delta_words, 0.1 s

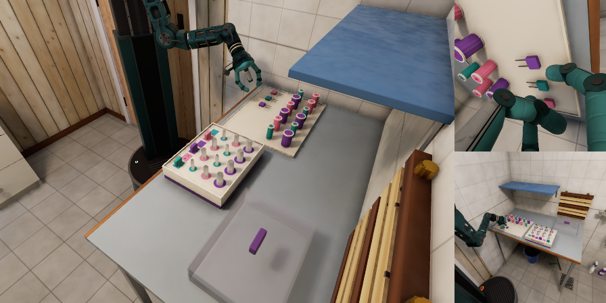R 133 529 982, 46 87 -18, -9 24 97, 42, tips 0 30 106, 26 15 152, -25 15 153. Base. Camera 1468, 3 68 73, 100 -4 0

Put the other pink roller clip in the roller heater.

R right 23 down 2 away 33 tipnear 10 ccw 14 tipleft 4 close 1t500500499i500500500m500500500
